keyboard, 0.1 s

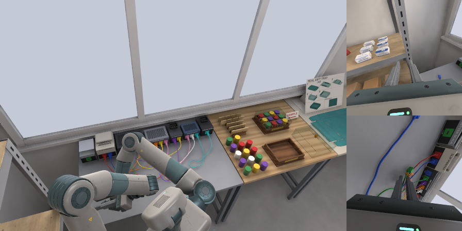R -276 1321 703, -4 62 78, -28 -76 58, 13. L -302 965 412, -89 44 -12, -11 6 99, 30. Base. Camera 1348, 2 71 71, 100 -3 0

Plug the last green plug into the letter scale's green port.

R> a1 r7 s3 k4 e3 z11
